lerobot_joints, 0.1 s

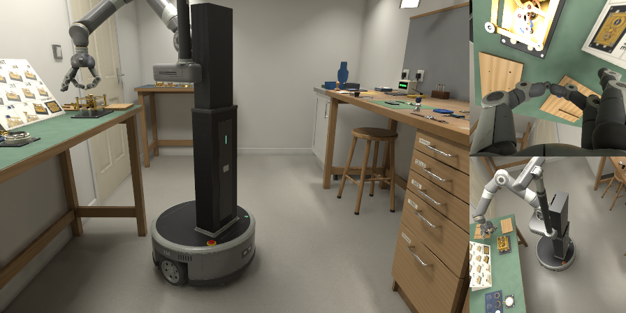R joints 2 40 43 104 -51 56 -8, 528 291 1001, 3 3 -100, 62 78 4, 7, tips 0 -17 158, 30 101 173, 0 14 160, -30 100 173. Torso joints 843. Base. Camera -1026 1202 1130, 53 -79 -30, -83 -56 0
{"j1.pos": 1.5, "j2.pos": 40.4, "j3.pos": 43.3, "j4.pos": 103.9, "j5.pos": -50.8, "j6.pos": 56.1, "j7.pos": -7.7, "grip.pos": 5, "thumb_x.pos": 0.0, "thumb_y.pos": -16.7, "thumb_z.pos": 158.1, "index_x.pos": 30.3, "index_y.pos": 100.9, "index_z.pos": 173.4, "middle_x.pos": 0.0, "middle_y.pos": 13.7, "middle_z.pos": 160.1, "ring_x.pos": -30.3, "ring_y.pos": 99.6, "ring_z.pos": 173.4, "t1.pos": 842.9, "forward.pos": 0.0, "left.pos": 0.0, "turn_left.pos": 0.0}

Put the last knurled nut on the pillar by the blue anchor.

{"j1.pos": 3.1, "j2.pos": 38.9, "j3.pos": 48.7, "j4.pos": 107.8, "j5.pos": -51.9, "j6.pos": 56.9, "j7.pos": -22.5, "grip.pos": 0, "thumb_x.pos": 0.0, "thumb_y.pos": -13.8, "thumb_z.pos": 156.6, "index_x.pos": 30.3, "index_y.pos": 100.5, "index_z.pos": 173.6, "middle_x.pos": 0.0, "middle_y.pos": 9.0, "middle_z.pos": 157.5, "ring_x.pos": -30.3, "ring_y.pos": 99.7, "ring_z.pos": 173.4, "t1.pos": 842.7, "forward.pos": -0.1, "left.pos": 0.0, "turn_left.pos": 0.0}
